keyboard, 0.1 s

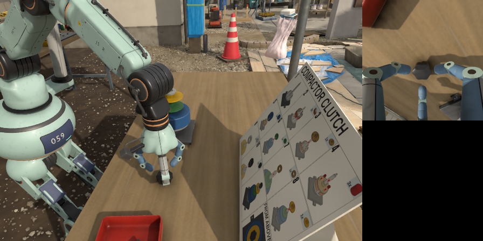R -76 447 472, 0 100 0, -22 0 98, 52, tips 0 -34 135, 30 17 135, -29 17 135. Base. Camera 480, -3 52 85, 100 6 0

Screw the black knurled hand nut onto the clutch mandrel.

> d1 f8
